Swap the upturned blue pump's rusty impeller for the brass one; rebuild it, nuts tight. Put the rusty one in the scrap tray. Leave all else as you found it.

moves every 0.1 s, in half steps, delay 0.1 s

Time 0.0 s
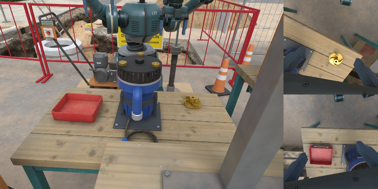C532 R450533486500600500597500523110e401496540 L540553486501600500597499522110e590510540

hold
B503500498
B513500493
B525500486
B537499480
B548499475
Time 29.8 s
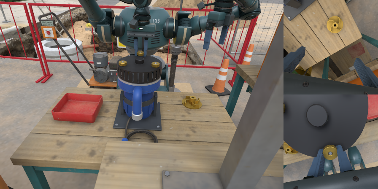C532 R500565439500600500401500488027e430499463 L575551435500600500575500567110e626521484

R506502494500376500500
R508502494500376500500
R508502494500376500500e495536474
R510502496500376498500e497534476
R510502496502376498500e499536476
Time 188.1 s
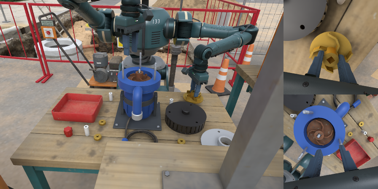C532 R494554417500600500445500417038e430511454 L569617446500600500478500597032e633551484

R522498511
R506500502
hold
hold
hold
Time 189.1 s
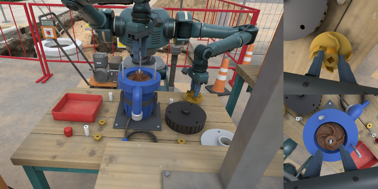C532 R500562420500600500443500418038e432513452 L569617446500600500478500597032e633551484

R498574500e492522490
R498550500
R498528500
R500518502
R500516502
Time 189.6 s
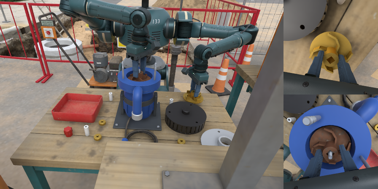C532 R499579420500600500442500418038e431519449 L569617446500600500478500597032e633551484

R500510500
R500504500500500498462
R500502500
R500502500500500500500
hold
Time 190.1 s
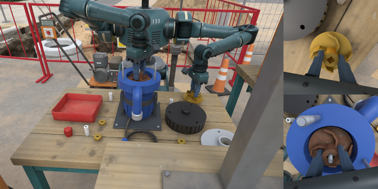C532 R499581420500600500442501418031e430520449 L569617446500600500478500597032e633551484

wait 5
R500492500
R500480500
R500456500
R500430500
R500408500
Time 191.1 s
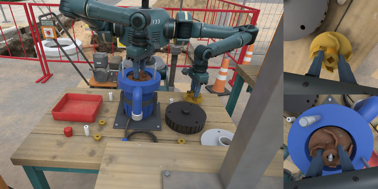C532 R499577420500600501442501418031e431518449 L569617446500600500478500597032e633551484

R500384500
R500386500
R500420502
R500448500
R500464500
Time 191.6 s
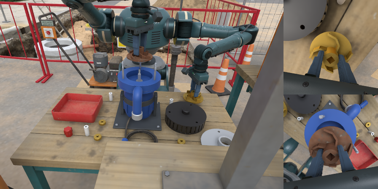C532 R499553420500600500442500418031e433510454 L569617446500600500478500597032e633551484

R500480500
R500492500
hold
hold
R496484502 L498478500500504500500
R486472502500502500500 L496456498500510500500
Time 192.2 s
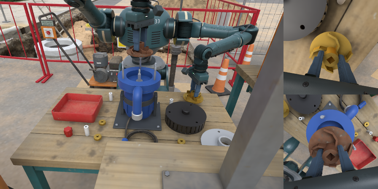C532 R499551420500600500442500418031e434509454 L569617446500600500478500597032e633551484

R454474503498504500500e462492515 L486424494500518502500
R418486504500506500500e429500520 L472398491500524500500
R392498503500506500500e409508527 L456384485500528500500
R382504505500506500500e403514533 L445380478500532500500
R382510505500506500500e405522537 L443382476498532500500
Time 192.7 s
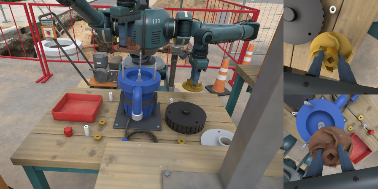C532 R480548421500600500439500421031e415510460 L562593443500600501498499600032e628541476

R384520505502506500500e409528539 L441380478498530500500
R394542505502506500500e417538538 L441382478500530500500
R410566505500506502500e427544534 L441384476500532500500
R426588504500506502500e437550528 L435388474498532502500
R440598502e447550524 L423398472498532502500e421438458
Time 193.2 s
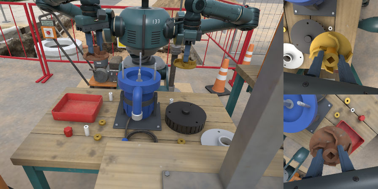C532 R452560422500600499434500425031e394521470 L546562437500600501528499596032e612525462

R446602502502504500500e455550521 L407426465500534500500e407434461
R448604505502506500500e461550521 L391450459500534500500e395446457
R448606505500506500500e463548523 L381470455498532500500e385466453
R450602503500506500500e469546521 L381486455498530500500e383486457
R452596503500506500500e475542519 L387500455498530502500e387498465
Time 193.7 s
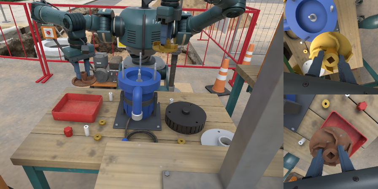C532 R438590422500600500431500428031e384534475 L519547427500600500556499583032e583513450

R456586503500504500500e479536517 L399514461498530502500e401508471
R468560503e488526512 L435550474498530500500e445526474
R480536503500502500500e494514506 L472580487500528500500e487540478
R494514502e498506502 L496576496500520502500e510536484
Re500502500 L502550500500512502500
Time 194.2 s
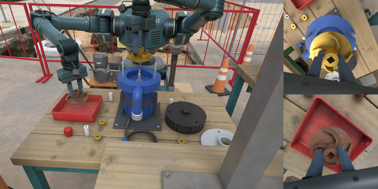C532 R429608423500600500429501430031e381540478 L500557420500600500575500566032e569518444

L502520502
L502504502
hold
L502496500
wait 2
L500498500
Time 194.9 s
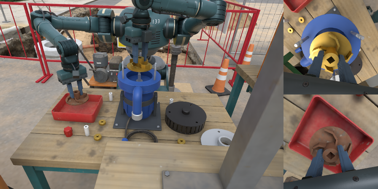C532 R429608423500600500428500430031e380541478 L500564420500600500578500562032e571521443

L500502500
L500506500
L500506502
L500506502
L500506502
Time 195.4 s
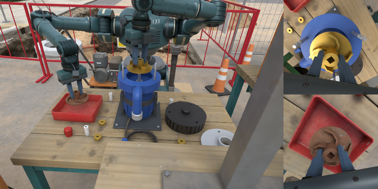C532 R429608423500600500428500430031e380541478 L500566420500600500578500562032e571523443

L500506502
L500506502
L500506500
L502508500
L502508502
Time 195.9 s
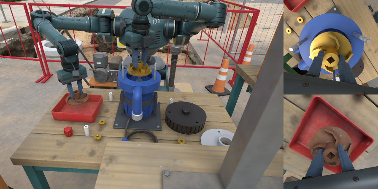C532 R429608423500600500428500430031e380541478 L500569420500600500578500562032e571524442

L500506502
L500504500
L500506500
L500504502
hold
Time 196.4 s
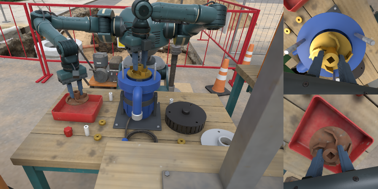C532 R429608423500600500428500430031e380541478 L500572420500600500578500562032e572525442

hold
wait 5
R500506500 L500504502
R500522500 L500516502
R500544502e504514490 L500526502
R500558502e504516490 L500530500
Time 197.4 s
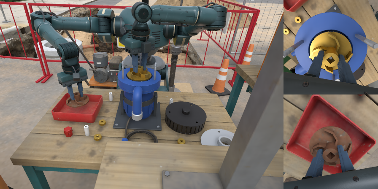C532 R429612422500600500428500430031e381542478 L500575420500600500578500562032e572526441

R500556502e506516488 L500524500
R500542502e504510492 L500514502
R500526500 L500502502
R500516500
hold
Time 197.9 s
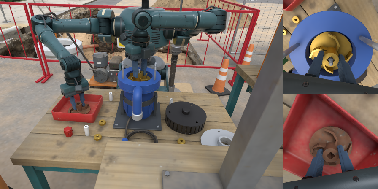C532 R429625422500600500428501430031e382545475 L500580420500600500578500562032e572529441

hold
hold
R500508502500500500510 L500502500500500500516
R500504502500500500507 L500500500
hold
hold
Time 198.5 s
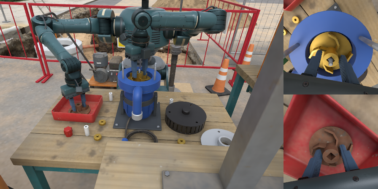C532 R429626422500600500428500430038e382546475 L500580420500600500578500562047e572529441

hold
R500496500 L500496500
R500484500500496500500 L500482500
R500470498500492500508 L500462500500498500524
R500448494500484500500 L502430500500494500500
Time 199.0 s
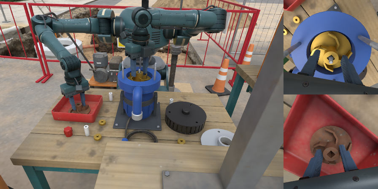C532 R429622422500600500430500428039e381545476 L500576420500600500578500563051e572527441

R500432486500478500500 L504402498500492500500
R501450454500474500500 L516398492500492500500e497450520
R502480418500470500500 L535416481500492500500
R503500394502468502500 L569456460500492500500
R501506388500468502500 L598494445500492500500
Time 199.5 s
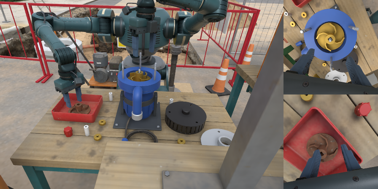C532 R429613407500600500451500413046e388542467 L508554416499600500573500568072e575518445

R503510390500470500500 L612518437500490498500
R503512400498472500500e568516438 L612532439500490498500
R500512428498480500500e553514456 L604550443500492500500
R499512454498488500500e537508473 L598564447500492500500
R501508478e516504490 L587578452500492498500
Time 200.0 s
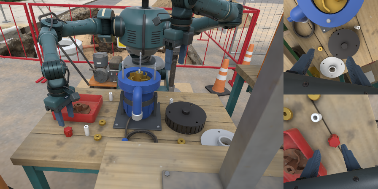C532 R430615385501600501470501405046e403546453 L536564400499600500567500574072e592527447

R500502494498498502500 L583588454498490498500
L583590454498490500500
L581590456500492500500
L581592456500492500500
L581592456500490500500
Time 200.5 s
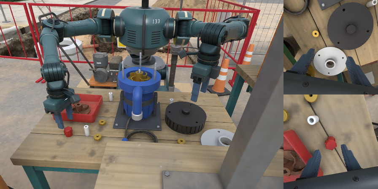C532 R430616384500600500471500404046e404546453 L559589387499600500561500579072e602539449

L579590456500490498500
L579588456498492498500
L577586458498492500500
L571580462498492500500
L553560472
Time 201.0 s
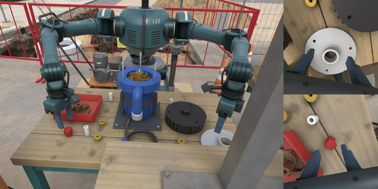C532 R430616384500600500471500404046e404546453 L580612376499600500554500584072e601551447

L531534481500498498500
L512514490
hold
hold
hold
hold
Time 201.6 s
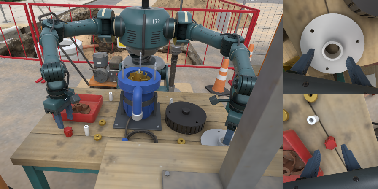C532 R430616384500600500471500404046e404546453 L584617373500600500553500585072e599554446

hold
R500514500 L502514502
R500528500 L502528502
R500542500 L502540504
R502544500 L502544504e500514502
R500536500 L504536504e500510502
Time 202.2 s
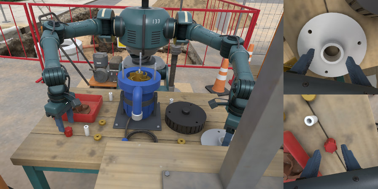C532 R430622384500600500471500404046e405550452 L584623374500600500553500585072e599557446

R500520498 L502522502
R500510500 L500510500
R500506500500500500460 L498506500500500500460
R500504500500500500460 L500502500500500500460
R500502500500500500460 L500502500500500500460
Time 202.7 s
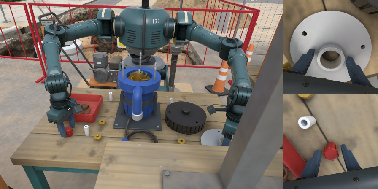C532 R430627384500600500471500404041e405551452 L585628374500600500553500585070e599558446

L500502500500500500460
L500502500500500500490
L500502500500500500490
L500500500500500500490
R502496500 L500496500
R500488500 L500490500
R500474500 L500476500
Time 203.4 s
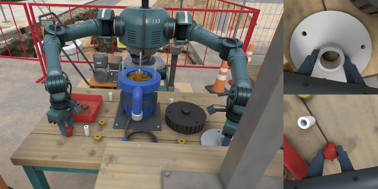C532 R430627384500600500471500404030e405551452 L585628374500600500553500585056e599558446

R500464500 L500460498
R500462500 L500456498
R500466500 L500460500
R500478500 L500472500
hold
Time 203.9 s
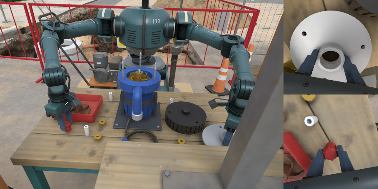C532 R430618384500600500471500404030e404547452 L585620374500600500553500585056e600554447

hold
hold
R502484502500490500500
R508464506500476500500
R530436515500454498500
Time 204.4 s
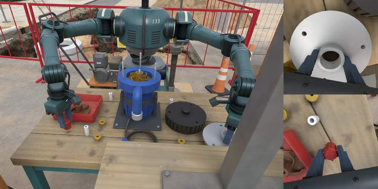C532 R430616384500600500476500403030e404546453 L585619374500600500553500585056e600554447

R549416525500436498500
R561402532502426500500
R567396534502422500500
R569396536502420500500
R569394536500420500500e520450503
